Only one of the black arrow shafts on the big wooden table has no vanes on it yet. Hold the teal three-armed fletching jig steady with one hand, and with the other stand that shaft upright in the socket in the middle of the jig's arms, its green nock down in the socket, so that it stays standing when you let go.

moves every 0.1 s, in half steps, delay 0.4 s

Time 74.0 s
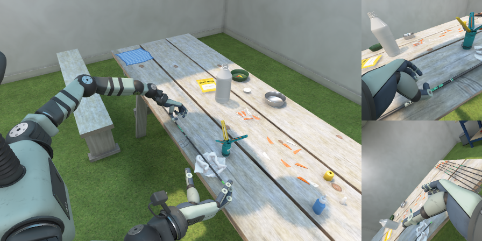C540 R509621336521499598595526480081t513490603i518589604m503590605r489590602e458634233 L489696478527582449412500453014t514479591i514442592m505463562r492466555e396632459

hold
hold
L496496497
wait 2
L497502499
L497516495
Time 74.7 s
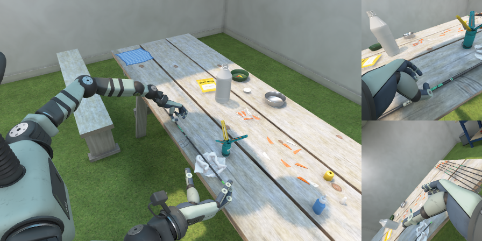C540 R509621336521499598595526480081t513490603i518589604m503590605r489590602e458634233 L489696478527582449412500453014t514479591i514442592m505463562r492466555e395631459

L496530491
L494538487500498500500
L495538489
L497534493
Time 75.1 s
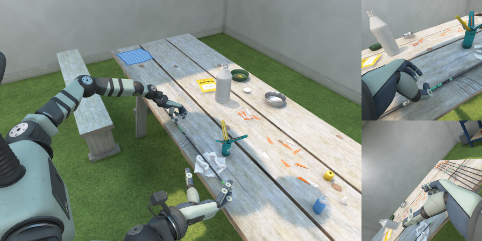C540 R509621336521499598595526480081t513490603i518589604m503590605r489590602e458634233 L489698478527582449412500453014t514479591i514442592m505463562r492466555e395632459

L498528496
L496524497
L497520499
L495518498
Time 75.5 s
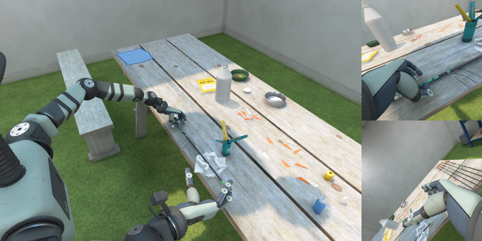C540 R509621336521499598595526480081t513490603i518589604m503590605r489590602e458634233 L489706476528582449412500452014t514479591i514442592m505463562r492466555e396636459

L495516498
hold
hold
Lr500500504
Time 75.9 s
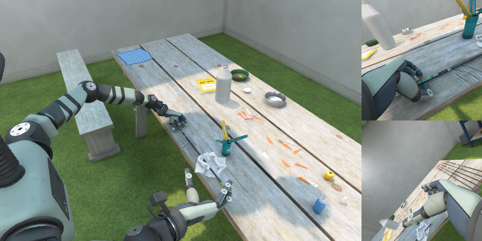C540 R509621335521499598595526480081t513490603i518589604m503590605r489590602e458634233 L489708476528582450412501452014t514479590i514442592m505463562r492466553e397638458

hold
Lr499500504
L495512498r499500504
L494506496t498500501
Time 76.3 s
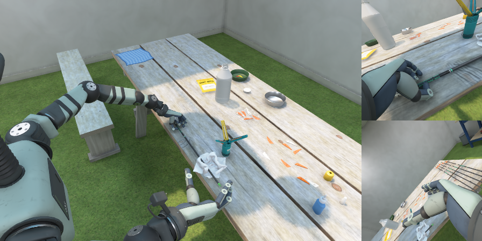C540 R509621336521499598595526480081t513490603i518589604m503590605r489590602e458634233 L489709476528582450412501452014t515479590i514442591m505463562r492466554e397638458

L492502497
L492500497
L492502497
L494506496
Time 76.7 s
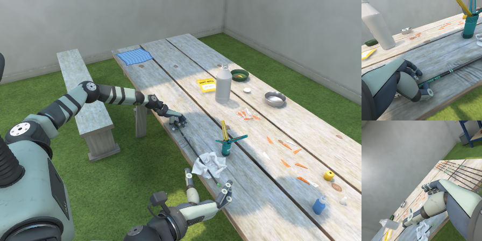C540 R509621336521499598595526480081t513490603i518589604m503590605r489590602e458634233 L489709476528582450412501452014t515479590i514442591m505463562r491466558e397638458

L495510498r501500499
hold
Lr501500499
Lr500501499
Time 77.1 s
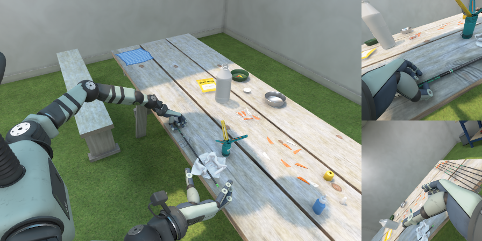C540 R509621336521499598595526480081t513490603i518589604m503590605r489590602e458634233 L488708475528582450412500452014t514479591i514442592m505463562r491466558e396637459

Lr500501498
hold
Li500501500
Lt499500500i500505500
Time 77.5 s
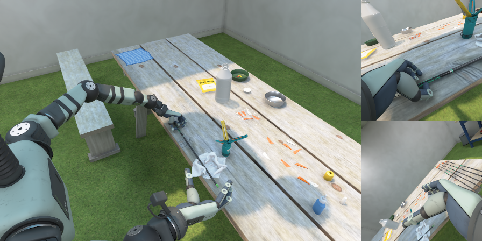C540 R509621336521499598595526480081t513490603i518589604m503590605r489590602e458634233 L488709475528582450412501452014t514479590i514442592m505463562r492465557e396638459

Li501505500
Li501505500
Li501505500
Li500505500
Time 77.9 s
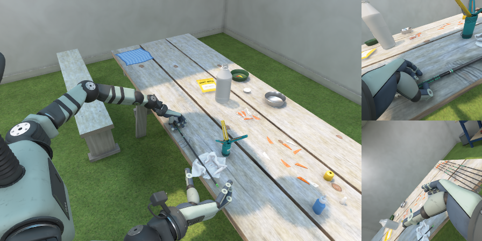C540 R509621336521499598595526480081t513490603i518589604m503590605r489590602e458634233 L488709475528582450412500452013t514479590i514443592m505463562r492466556e396638459

Li500505500
Li500505500
Li501505500
Li501505500
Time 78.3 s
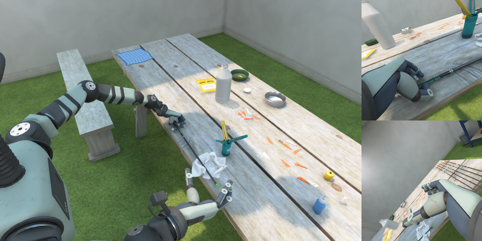C540 R509621336521499598595526480081t513490603i518589604m503590605r489590602e458634233 L488709475528582450412501452010t515479590i515450592m505463562r492466556e396638459

Lt499498500i500501499
Lt500496499i500502498m500500498r500500498
Lm500500497
Lr500500498
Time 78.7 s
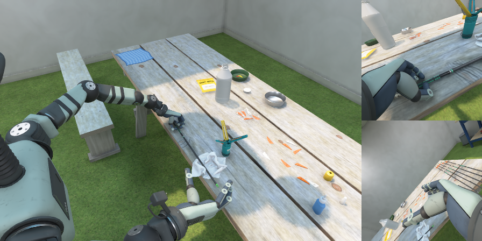C540 R509621336521499598595526480081t513490603i518589604m503590605r489590602e458634233 L488709475528582450412501452007t515479590i516455592m505463562r492466556e396638459

Lm500500497r500500498
Lm500500497r500500498
Lr500500498
Lm500500497r500500498
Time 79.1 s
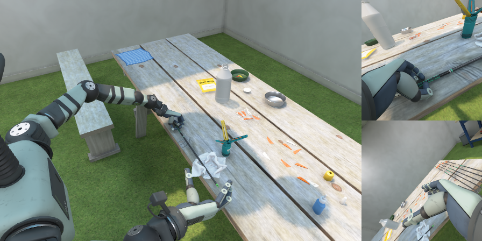C540 R509621336521499598595526480081t513490603i518589604m503590605r489590602e458634233 L488709475528582450412501453005t515477590i516457590m505463560r492465554e396638459

Lt499496499i500502500r500500498
Lm500500498r500500498
Lm500499498
Lt500496499i501503499m500499499r500500499
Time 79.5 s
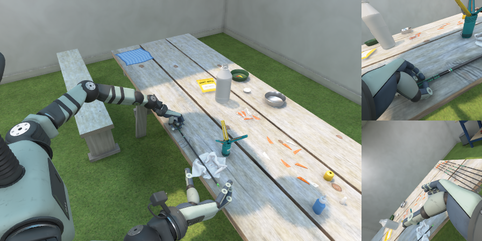C540 R509621336521499598595526480081t513490603i518589604m503590605r489590602e458634233 L488709475528582450412501453004t515476590i516457590m505463557r491464551e396638459

L497508499r500501499
hold
hold
hold
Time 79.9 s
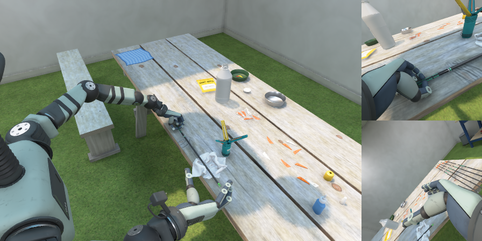C540 R509621336521499598595526480081t513490603i518589604m503590605r489590602e458634233 L488709475528582450412501452001t515474590i516458591m506462554r491464549e396638459

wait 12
Lt500498500i500502499
Lt500499500i500501500
Lt500501500i500499500
hold
Lt500502500i500498500
Lt500502500
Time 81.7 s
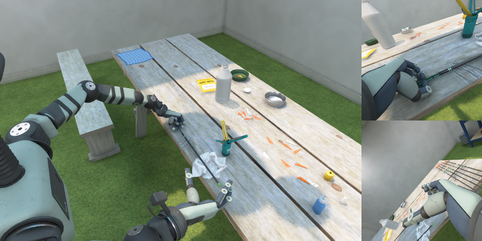C540 R509621336521499598595526480081t513490603i518589604m503590605r489590602e458634233 L488709475528582450412501452001t516474590i517458591m506462554r491464548e396638459

Lt499506500i500495500
Lt498509501i499489500m500501504r500500503
Lt497511501i498487500m500500505r500501505
Lt497510501i498490501m500500505r500501505
Lt496507501i498495501m500500504r500503507
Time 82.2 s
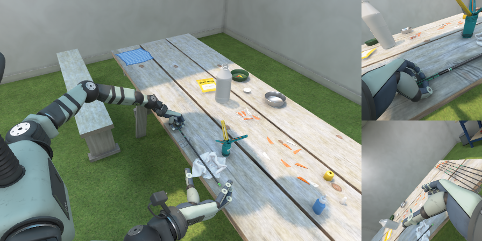C540 R509621336521499598595526480081t513490603i518589604m503590605r489590602e458634233 L488709475528582450412501452005t516477590i517456591m506462554r491464548e396638459

Lt498505500m500501503r500502507
Lt498503500r500501507
Lt498501500m500500502r500499506
Lt498500500r500499502
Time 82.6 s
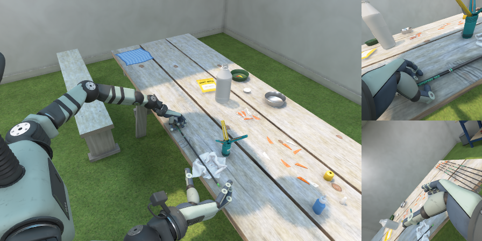C540 R509621336521499598595526480081t513490603i518589604m503590605r489590602e458634233 L488709475528582450412501452021t515486590i515443592m506463560r492466552e396638459

Lr500499498
Lt499497500
hold
Lt499496501r500500499
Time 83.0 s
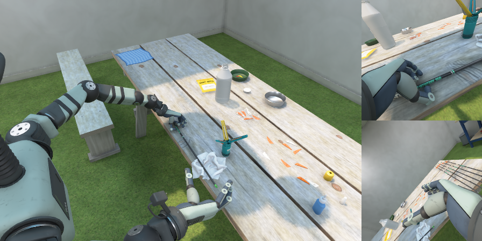C540 R509621336521499598595526480081t513490603i518589604m503590605r489590602e458634233 L488709475528582450412500452022t514487590i515442592m506463562r492467559e396638459

Lt499496500
Lt499495500
Lt499498500i500502499m500500499r500500499
Lt499496499i500504498m500500497r500500497
Li500505498
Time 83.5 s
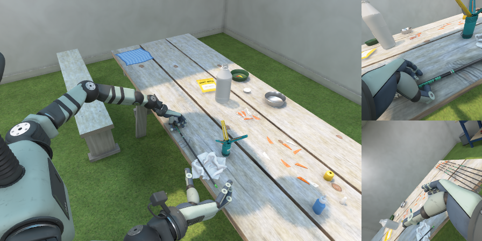C540 R509621336521499598595526480081t513490603i518589604m503590605r489590602e458634233 L488709475528582450412501452019t515484590i515442592m505463563r492466556e396638459

Lt499497501i500498501m500500501r500501500
Lr500501501
Lt498498500i499496501
Lt498498500
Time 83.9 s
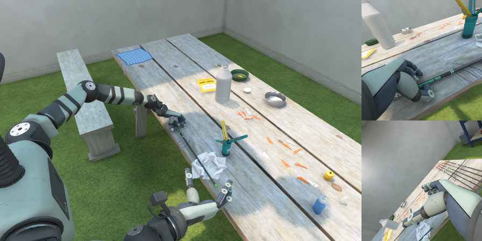C540 R509621336521499598595526480081t513490603i518589604m503590605r489590602e458634233 L488709475528582450412501452014t515481590i515445590m506463561r491466555e396638459

hold
Lr501501501
hold
Lt497498500
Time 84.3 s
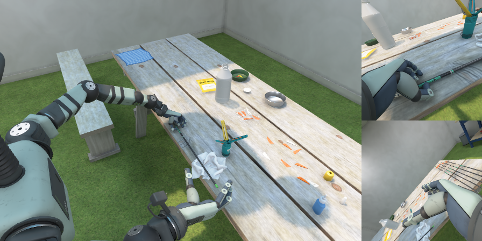C540 R509621336521499598595526480081t513490603i518589604m503590605r489590602e458634233 L488709475528582450412501452014t515480591i514442591m506463562r491466555e396638459

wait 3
L495506498
L494502496t497497499r499500500
L492502497
hold
L493506499
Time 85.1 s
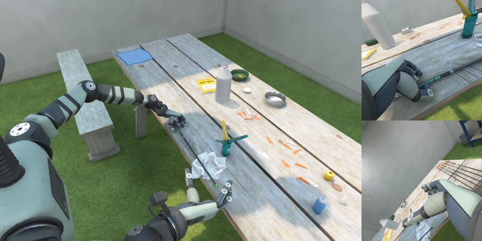C540 R509621336521499598595526480081t513490603i518589604m503590605r489590602e458634233 L488709475528582450412500452014t515480591i514442591m505463562r492466556e396638459

L495510498t499498500r500501500
hold
L496512500
Lt500498500
